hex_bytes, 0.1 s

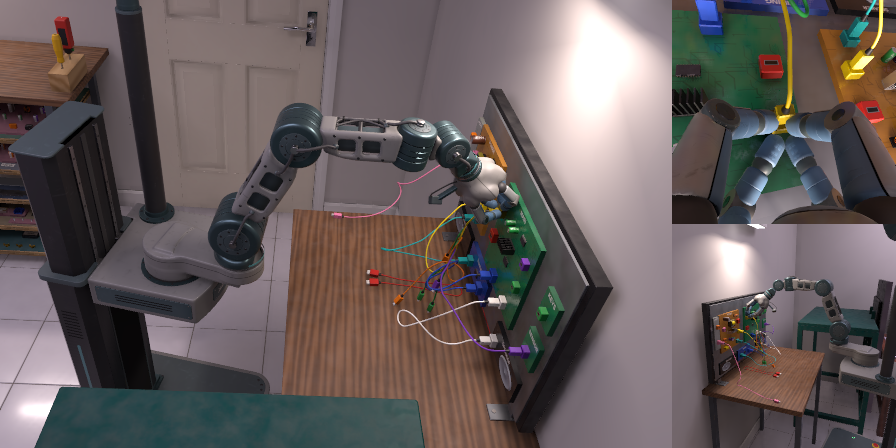R 432 721 1013, 65 71 28, 35 -61 71, 16, tips 0 -20 156, 16 0 155, 0 15 157, -13 0 154. Base. Camera 1068, 6 62 78, 100 -9 0

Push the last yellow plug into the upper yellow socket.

8307E37CE800800800FD98007298879028008EC8007E77F38998007CD800800800
